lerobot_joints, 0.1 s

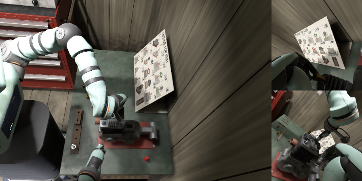R joints 70 80 -28 112 138 -78 5, 475 -185 1081, 7 20 -98, 36 91 21, 14, tips 14 20 91, 14 58 92, 6 36 62. L joints 136 29 -107 80 140 -120 167, 551 38 1040, 2 4 -100, -51 -86 -5, 5, tips 14 -25 91, 15 -50 92, 5 -37 62. Torso joints 180. Base. Camera 512 -331 1797, 12 51 -85, 99 -2 13
{"right_j1.pos": 70.0, "right_j2.pos": 80.0, "right_j3.pos": -27.8, "right_j4.pos": 111.9, "right_j5.pos": 138.1, "right_j6.pos": -78.5, "right_j7.pos": 5.1, "right_grip.pos": 18, "right_thumb_x.pos": 14.0, "right_thumb_y.pos": 20.4, "right_thumb_z.pos": 90.8, "right_index_x.pos": 14.5, "right_index_y.pos": 58.2, "right_index_z.pos": 91.8, "right_middle_x.pos": 5.6, "right_middle_y.pos": 36.3, "right_middle_z.pos": 62.0, "left_j1.pos": 136.0, "left_j2.pos": 28.6, "left_j3.pos": -106.8, "left_j4.pos": 79.6, "left_j5.pos": 140.4, "left_j6.pos": -119.5, "left_j7.pos": 167.4, "left_grip.pos": 7, "left_thumb_x.pos": 14.1, "left_thumb_y.pos": -25.4, "left_thumb_z.pos": 91.0, "left_index_x.pos": 15.2, "left_index_y.pos": -50.1, "left_index_z.pos": 92.3, "left_middle_x.pos": 5.1, "left_middle_y.pos": -36.5, "left_middle_z.pos": 62.2, "t1.pos": 179.7, "forward.pos": 0.0, "left.pos": 0.0, "turn_left.pos": 0.0}

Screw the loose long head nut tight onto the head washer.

{"right_j1.pos": 70.5, "right_j2.pos": 79.9, "right_j3.pos": -27.9, "right_j4.pos": 112.0, "right_j5.pos": 137.9, "right_j6.pos": -78.5, "right_j7.pos": 5.5, "right_grip.pos": 17, "right_thumb_x.pos": 14.3, "right_thumb_y.pos": 19.9, "right_thumb_z.pos": 90.7, "right_index_x.pos": 14.5, "right_index_y.pos": 58.2, "right_index_z.pos": 91.7, "right_middle_x.pos": 5.6, "right_middle_y.pos": 36.2, "right_middle_z.pos": 62.0, "left_j1.pos": 142.7, "left_j2.pos": 22.8, "left_j3.pos": -119.2, "left_j4.pos": 73.7, "left_j5.pos": 151.1, "left_j6.pos": -114.5, "left_j7.pos": 166.5, "left_grip.pos": 5, "left_thumb_x.pos": 14.1, "left_thumb_y.pos": -27.4, "left_thumb_z.pos": 89.0, "left_index_x.pos": 15.2, "left_index_y.pos": -47.1, "left_index_z.pos": 90.3, "left_middle_x.pos": 5.1, "left_middle_y.pos": -36.8, "left_middle_z.pos": 62.0, "t1.pos": 178.9, "forward.pos": 0.0, "left.pos": 0.1, "turn_left.pos": 0.0}
